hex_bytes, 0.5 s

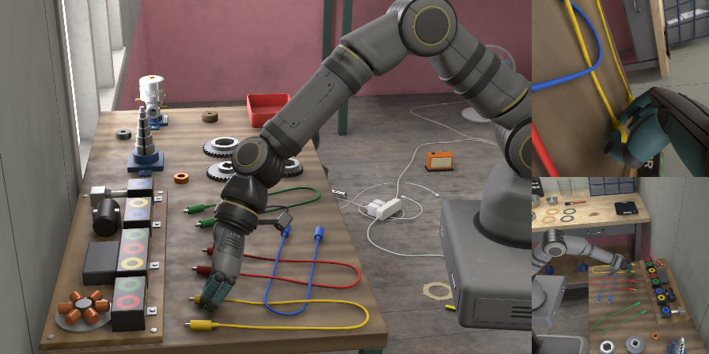R -88 642 932, -47 89 0, 0 0 -100, 4, tips 15 27 90, 15 49 91, 5 37 60. Camera 645, 0 43 90, 100 0 0

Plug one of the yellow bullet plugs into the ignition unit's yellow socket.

7167E067F80886D8FDFFF80481C7F88027EB8038018027C8
